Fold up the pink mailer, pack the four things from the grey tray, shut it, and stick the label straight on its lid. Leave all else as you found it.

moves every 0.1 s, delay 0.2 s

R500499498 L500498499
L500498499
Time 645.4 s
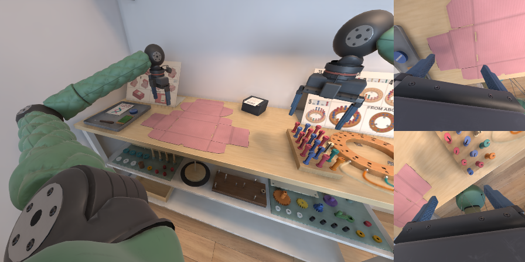C536 R589552345500600500572500431110e663514245 L451571426500600500572500431110e353560360 E544535

hold
R500499499
Re499500505 Le501494501
hold
Re500498505 Le500492500
L500499498
Re500497505 Le500489500
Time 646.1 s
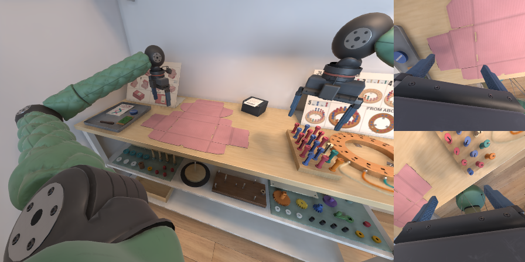C536 R589553346500600500572500431110e664514245 L451572426500600500572500431110e353561360 E544535

Re500498505 L500500498e499489499
Re500495505 Le499487499
Re501497505 Le500488499
Re501496505 Le500486500
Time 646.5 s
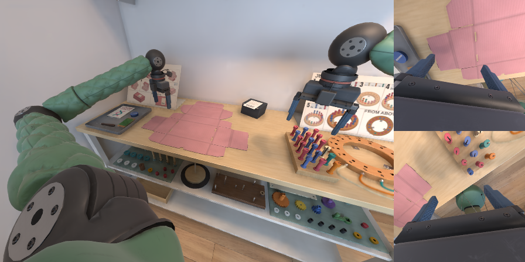C536 R589558346500600500572500431110e664517245 L451576426500600500572500431110e352562359 E544535

Re500495505 Le500485499
Re500495505 Le499485499
Re501494505 Le500483500
Re501494505 Le500483500
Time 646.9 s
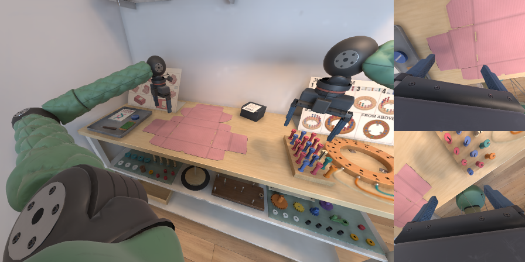C536 R589564346500600500572500431110e665520245 L451582426500600500572500431110e351563357 E544535

Re501493505 Le500481500
Re500493505 Le500480499
Re500493505 Le500480500
Re500494505 Le500481500
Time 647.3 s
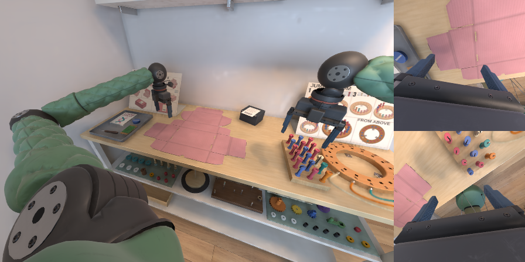C536 R589571345500600500572500431110e666524245 L451590426500600500572500431110e350564356 E544535

Re500494505 L500498499e501482501
Re500494505 Le501482501
R500499498e500494505 Le501482501
Re500494505 Le501481501
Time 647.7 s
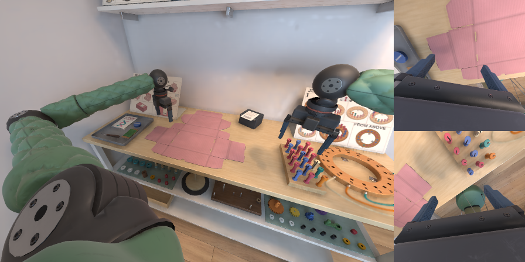C536 R589578345500600500572500431110e666527245 L451597426500600500572500431110e349564355 E544535

Re500494505 Le501480502
Re500494505 Le501481502
Re500494506 Le502480502
Re500492506 Le502477502
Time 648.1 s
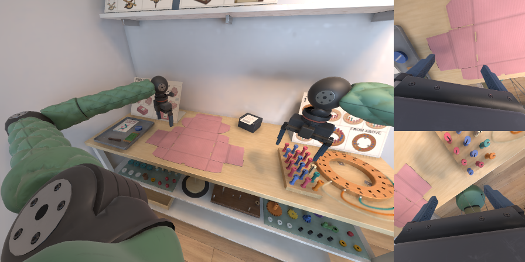C536 R589586345500600500572500431110e667531246 L451604426500600500572500431110e348565353 E544535

Re500491506 Le502474503
Re499490506 Le502473503
Re499491506 Le502474504
Re499493506 Le503478504
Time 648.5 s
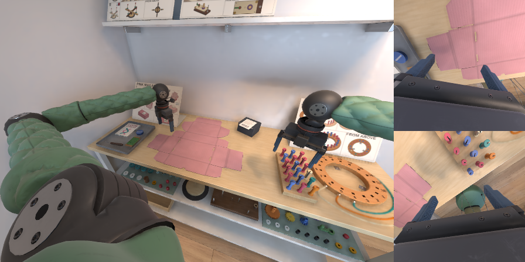C536 R589595345500600500572500431110e667536246 L451614426500600500572500431110e348566353 E544535

Re499493505 Le504478505
R500498499e499491506 Le503477505
Re499492506 Le504476505
Re498492506 Le504476506
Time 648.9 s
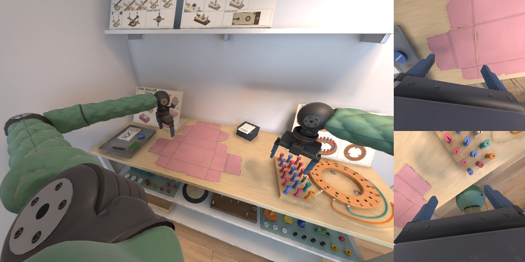C536 R589604345500600500572500431110e668541246 L451623426500600500572500431110e347567352 E544535

Re498493505 Le504477506
Re498493505 Le504479506
Re498493505 Le505478507
Re498493506 Le505477507
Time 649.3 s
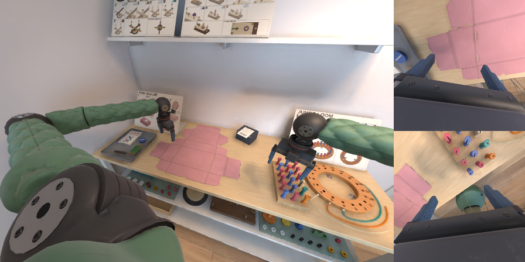C536 R589613345500600500572500431110e668546247 L451632425500600500572500431110e348566352 E544535

Re498492506 Le506475508
Re498491506 Le506473509
Re497492506 Le506474509
Re497492505 Le507474509
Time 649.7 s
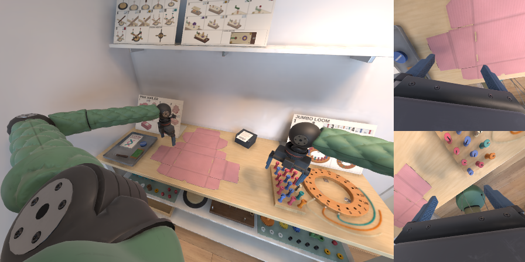C536 R589622345500600500572500431110e668551247 L451641425500600500572500431110e348567353 E544535

Re497491506 Le507472510
Re497491506 Le508471511
Re497491506 Le508471512
Re497493505 Le508474512
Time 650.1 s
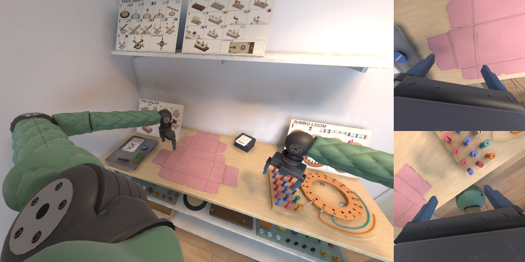C536 R589632345500600499572500431110e668556248 L451650425500600500572500431110e349567354 E544535

R500498498e497494505 Le508477512
Re497495505 Le508479511
Re497495505 L500497498e509479511
Re497495505 Le509479512
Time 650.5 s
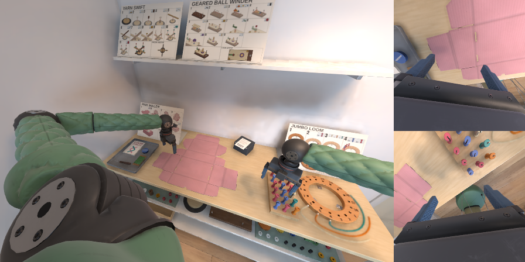C536 R589639345500600500572500431110e667559248 L451658425500600500572500431110e351565356 E544535

Re497495505 Le509480512
Re497497505 Le509483512
R500497499e497497505 Le509483511
Re497498505 Le509484511
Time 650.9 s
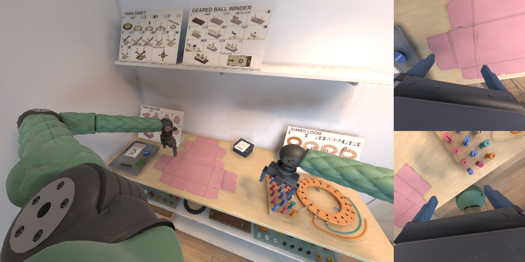C536 R589646345500600500572500431110e667563249 L451664425500600500572500431110e352565358 E544535

Re497497505 Le508485511
Re497499505 Le508487510
L500497498
Re497499505 Le508489510
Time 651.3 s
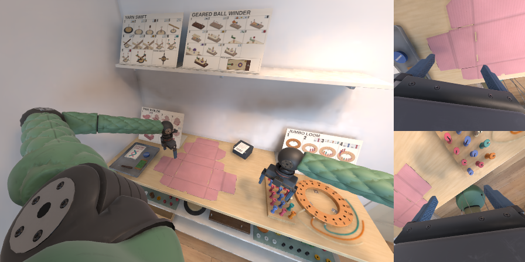C536 R589650345500600500572500431110e666565249 L451669425500600500572500431110e353564360 E544535

hold
R500497499
hold
hold
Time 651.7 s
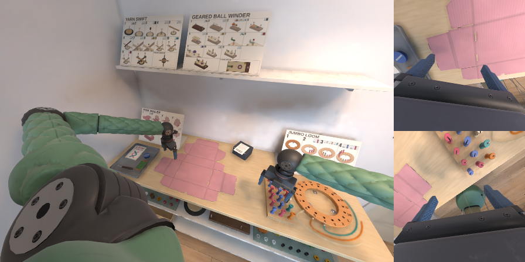C536 R589652345500600500572500431110e666566249 L451670425500600500572500431110e354564360 E544535

hold
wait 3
Le505502505
Le504508503
hold
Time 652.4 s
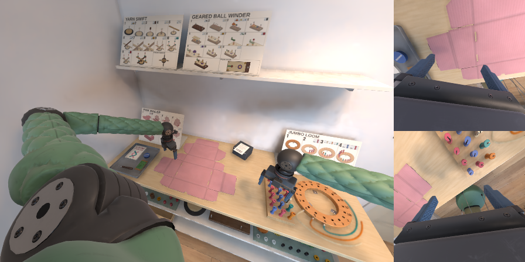C536 R589652345500600500572500431110e666566249 L451670425500600500572500431110e354564360 E544535

Le504505504
Le503506503
Le503509502
Le504511502
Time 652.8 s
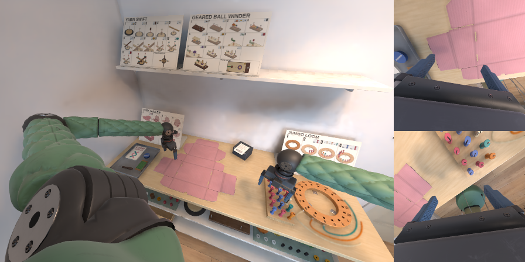C536 R589652345500600500572500431110e666566249 L451671425500600500572500431110e353569358 E544535

Le503511501
Le504513501
Le504515500
Le504517499
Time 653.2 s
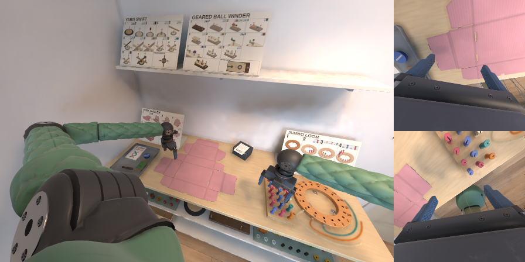C536 R589652345500600500572500431110e666566249 L451671425500600500572500431110e352576355 E544535

Le504516499
Le504520497
Le505523496
Le506520498
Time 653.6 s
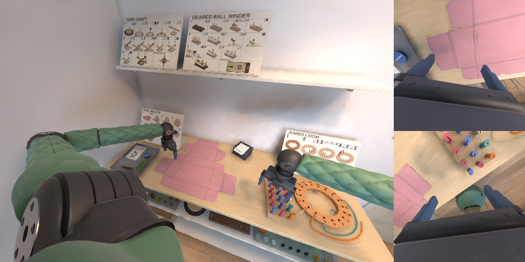C536 R589652345500600500572500431110e666566249 L451671425500600500572500431110e351585352 E544535

hold
hold
L500498498
R500499498 L501498498
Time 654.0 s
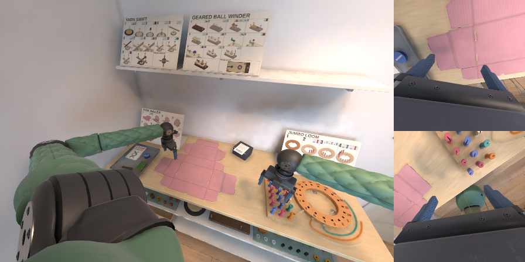C536 R589652345500600500572500431110e666566249 L451671425500600500572500431110e352594348 E544535

R501499497
L502498499 B500500502
R502498497 L503498499500501500500 B500500503
R503498496500501500500 L505498499 B500500503
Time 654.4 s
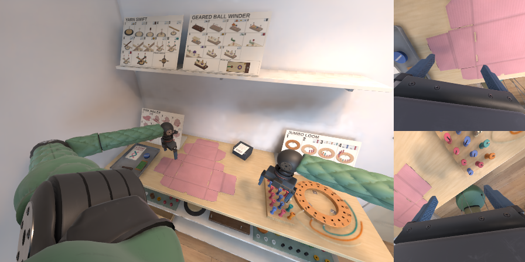C536 R589652345500600500572500431110e666566249 L451671425500600500572500431110e352593348 E544535

R504498495 L506498499 B500500504
R504499495500501500500 L507498499500501500500 B500500505
R504499495500501500500 L508498500 B500500506
R505499494 L509498500500501500500 B500500506
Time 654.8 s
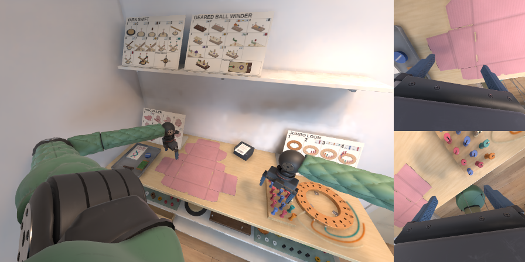C536 R590652343500600500571500430110e667566247 L453671426500600500572500430110e353592351 E544535

R506498494501502500500 L510498500501502500500 B500500507
R507498493 L510498500 B500500507
R507499492500502500500 L511497500500502499500 B500500508
R508499491 L513498499 B500500509
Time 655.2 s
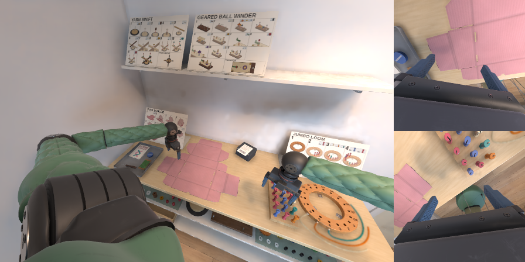C536 R593652342500600500570500428110e668566244 L457671426499600500570501428110e355590355 E544535

R508499491500502500500 L514497500500502500500 B500500510
R509498491500502500500 L515498500500502500500 B500500511
R509498491500502500500 L515498500500502500500e514502515 B500500511
R510498490500503500500 L516498500500502500500e515508513 B500500512
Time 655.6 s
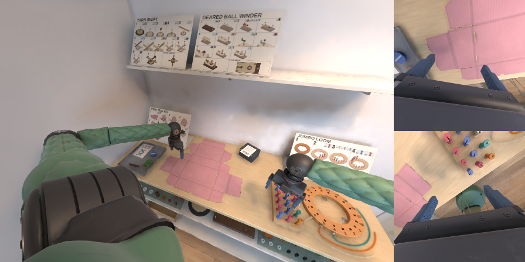C536 R596652339500600500568500427110e670566240 L463671427500600500568500427110e359589359 E544535

R510499489500503500500 L517497501501503500500e515514510 B500500512
R510499488500503500500 L518498500500503499500e516521508 B500500513
R511499487 L519498500500503500500 B500500514
R511498487500502500500e503499491 L520497500500503500500 B500500514
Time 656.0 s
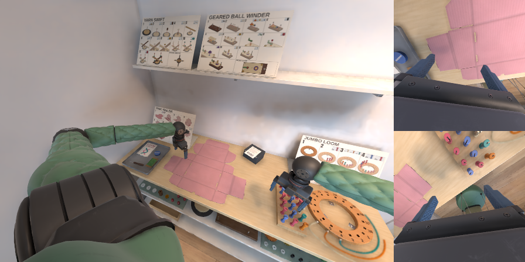C536 R600652335500600500565500424110e671566235 L470671428500600500565500424110e363589364 E544535

R511498487500503500500e503497491 L521498499501503500500 B500500514
R512499487500504500500 L521498499500503500500 B500500515
R511499486500503500500 L522498499500503500500 B500500516
R512499485500503500500 L523498500500503499500 B500500516
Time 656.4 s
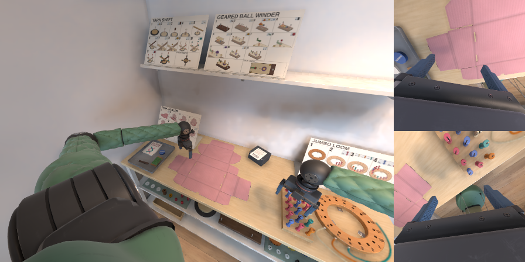C536 R604652330500600500562500422110e673565229 L478671428500600500562500422110e369596367 E544535

R512499485500503500500 L523499499500503500500 B500500516
R512499485500503500500 L524498499501503500500 B500500517
R512499484500504500500 L525498498501503500500 B500500518
R512498484500504500500 L525498498500504500500 B500500518
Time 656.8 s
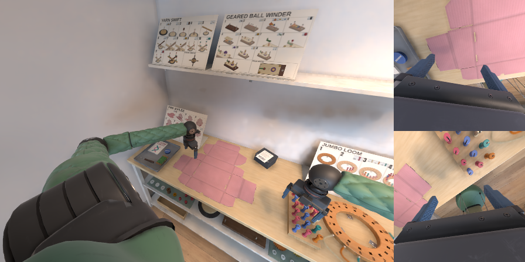C536 R609652325500600500559500419110e675565222 L487671429499600500559500419110e376605369 E544535

R513499483500504500500e503497486 L525498498500504500500 B500500517
R512499483500503500500 L526498497500503500500 B500500517
R512499482500503500500 L526499497500503500500 B500500518
R512499482500504500500 L526498497500504500500 B500500519
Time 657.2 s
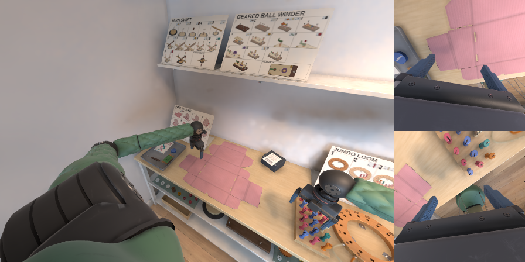C536 R614652319500600500554500416110e677564214 L498671429500600500554500416110e385613371 E544535

R512498482500504500500 L526498496500504500500 B500500519
R511498482500503500500 L526498496501504499500 B500500518
R511499482500503500500 L526499495501503500500 B500500518
R512499481500504500500 L526498495500503500500 B500500519
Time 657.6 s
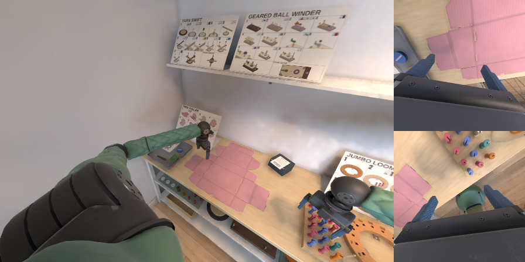C536 R619652312500600500550500413110e678564205 L509671428500600500550500413110e394620374 E544535

R512499481500504500500 L527498495500504500500 B500500519
R511499481500504500500e501499483 L527498495500504500500 B500500519
R510499481500504500500e501498483 L526498494500504500500 B500500518
R510499481500504500500e501498482 L527498494500504500500 B500500519
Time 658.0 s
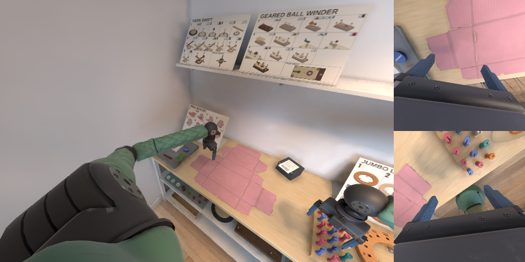C535 R624652305500600500545500411110e679564196 L520671427500600500545500411110e404625376 E544535

R510499481500504500500e500500483 L526498494501504500500 B500500518
R510498481500503500500e500500482 L526498493501503500500 B500500518
R510498481500503500500e500500481 L525498493500503499500 B500500518
R509499481500504499500e500500482 L525499492500504499500 B500500518
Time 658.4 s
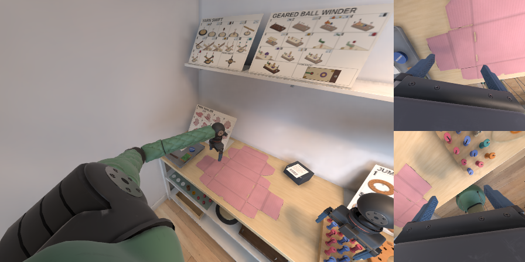C535 R628652298500600500540500408110e679562188 L530671425499600500540500408110e414629378 E544535

R509499481500504499500e499499484 L525498493500504500500 B500500518
R508499481500503500500 L524498493500503500500 B500500517
R507499482500503500500 L523498493500503500500 B500500517
R507500482500503500500 L523499492500503500500 B500500517
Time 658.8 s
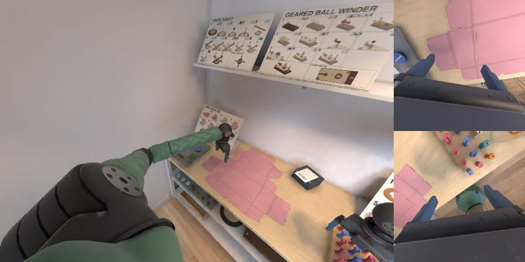C535 R632652291500600500536500407110e678562179 L541671422500600500536500407110e423632379 E544535

R507499482500503500500 L522498492501503500500 B500500517
R507498483500503500500 L521498492501503500500 B500500516
R506498484500503500500 L520498492500503500500 B500500515
R505499484500503500500 L520499492500503500500 B500500514
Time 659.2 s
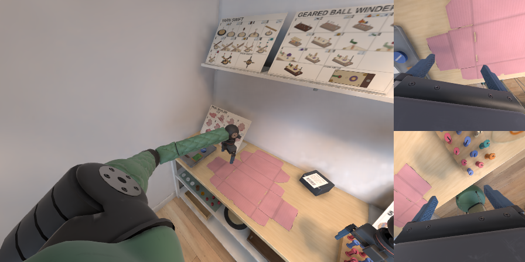C535 R635652284500600500532500405110e677562170 L550671420500600500532500405110e431634380 E544535

R505499484500503500500 L519498492500503500500 B500500514
R505499485500503500500 L517498493500503500500 B500500514
R504498486500503500500 L517499493500503499500 B500500514
R504499486500503500500e498497492 L517499493500503499500 B500500513
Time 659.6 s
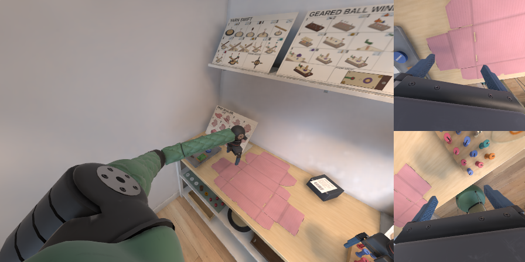C535 R637652278500600500528500404110e675561163 L558671417499600500528500404110e439635380 E544535

R504499487 L515499493500502500500 B500500512
R503498488500502500500 L514499493500502500500 B500500511
R502498488500502500500 L513498494500502500500 B500500511
R502498489500502500500 L513498494500502500500 B500500510
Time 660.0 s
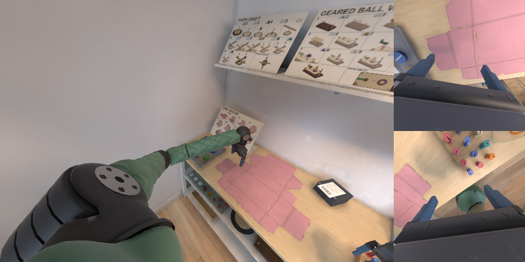C535 R639652272500600500524500403110e674560157 L565671414500600500524500403110e445636380 E544535

R502499490500502500500 L512499494500502500500 B500500510
R502499491500502500500 L510499494500502500500 B500500509
R501499491500502500500 L509499496 B500500508
R501498492 L508499496500501499500 B500500507
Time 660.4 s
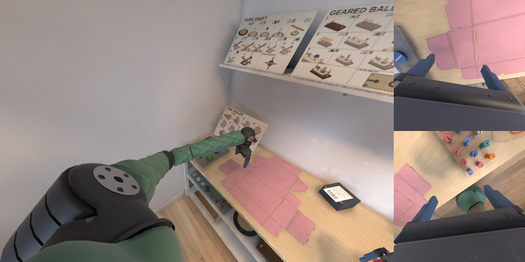C535 R640652268499600500521500402110e672560151 L571671412499600500521500402110e450637380 E544535

R501498493500501499500 L507499496500501499500 B500500507
R500498494500501499500 L506498496500501500500 B500500506
R499499494500501500500 L506498497500501500500 B500500505
R499499495500501500500 L504498497500501500500 B500500504
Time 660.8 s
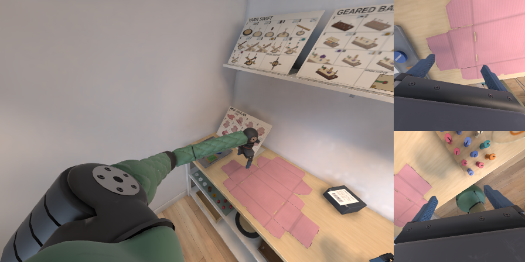C535 R641652265500600500519500402110e671560148 L575671410500600500520500402110e453638380 E544535

R500499496500501500500 L502499498500501500500 B500500503
L502499498 B500500503
R499498498
hold
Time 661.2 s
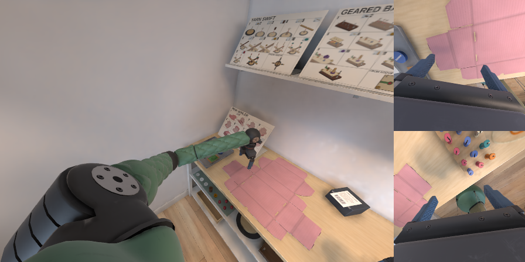C535 R642652263500600500518500402110e670560146 L577671409500600500518500402110e456638380 E544535

L499499500
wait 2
E499500
E486506
E459517
